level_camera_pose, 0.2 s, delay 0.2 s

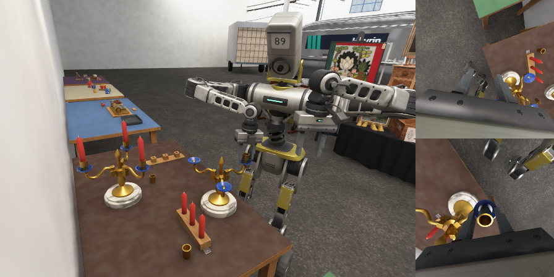R 184 446 875, -3 100 -2, 98 3 18, 43. L 318 288 614, 0 100 0, -100 0 3, 48. Base. Camera 1418, 1 38 92, 100 -4 0
R546611469497600498598503518043 L580572403500600500400500503048 B500500500

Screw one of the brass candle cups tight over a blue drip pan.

R546612469497600498547503588043
